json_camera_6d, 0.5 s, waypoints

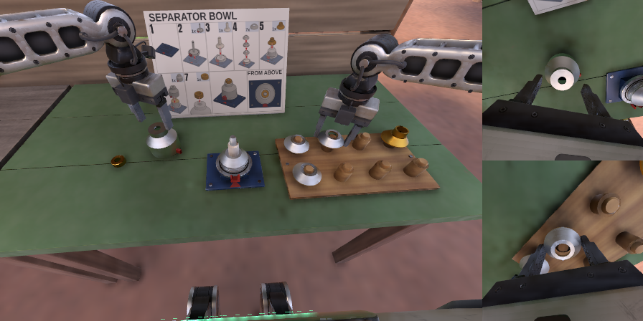R 248 -66 518, 0 62 78, 89 36 -28, 68. L -225 -104 491, 0 62 78, 93 28 -23, 76. Base. Head -3 52. Camera 424, 0 -62 -78
{"right": {"position": [0.248, -0.066, 0.518], "rotation": [0.456, -0.698, 0.552, 0.890, 0.358, -0.284], "gripper": 0.068}, "left": {"position": [-0.225, -0.104, 0.491], "rotation": [0.361, -0.731, 0.579, 0.932, 0.280, -0.228], "gripper": 0.076}, "base": [0.000, 0.000, 0.000], "head": [-0.045, 0.902]}

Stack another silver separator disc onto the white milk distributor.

{"right": {"position": [0.168, -0.087, 0.458], "rotation": [0.450, -0.699, 0.556, 0.893, 0.350, -0.282], "gripper": 0.059}, "left": {"position": [-0.225, -0.105, 0.492], "rotation": [0.371, -0.728, 0.577, 0.929, 0.288, -0.233], "gripper": 0.076}, "base": [0.000, 0.000, 0.000], "head": [-0.044, 0.900]}
